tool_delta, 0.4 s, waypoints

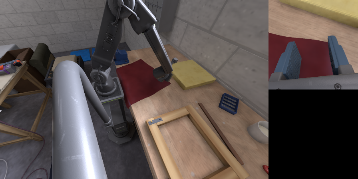R 224 437 480, 51 64 57, 75 0 -67, 46. Camera 501, 0 78 63, 100 0 0

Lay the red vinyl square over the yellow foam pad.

R467502525499500501500
